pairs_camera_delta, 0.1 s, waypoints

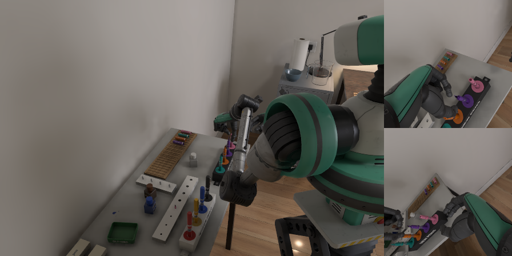R 282 1 1368, -71 59 -38, -52 -8 85, 27, tips 15 26 124, 24 68 125, 6 67 125, -10 40 66, -22 39 60. L 142 29 1263, 0 84 54, 70 38 -60, 17, tips 12 -8 124, 19 -35 107, 6 -43 74, -9 -40 66, -22 -39 59. Base. Camera 840, 0 -84 -54

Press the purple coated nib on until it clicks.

R: position x=+1 y=+0 z=+0 rotation rx=+0.1 ry=+0.4 rz=+0.2 grip=+1 thumb thumb_x=+0 thumb_y=-1 thumb_z=+0 index index_x=+0 index_y=+0 index_z=+0 middle middle_x=+1 middle_y=+1 middle_z=+0 ring ring_x=+0 ring_y=+0 ring_z=-1 little little_x=+0 little_y=+0 little_z=+0 | L: position x=+1 y=+7 z=+5 rotation rx=+0.2 ry=-0.7 rz=-0.3 grip=+1 thumb thumb_x=+0 thumb_y=+0 thumb_z=+1 index index_x=+0 index_y=+0 index_z=+1 middle middle_x=+0 middle_y=+0 middle_z=+0 ring ring_x=+0 ring_y=-1 ring_z=-1 little little_x=+0 little_y=+0 little_z=+0 | base forward=+0 left=+0 turn_left=+0.0
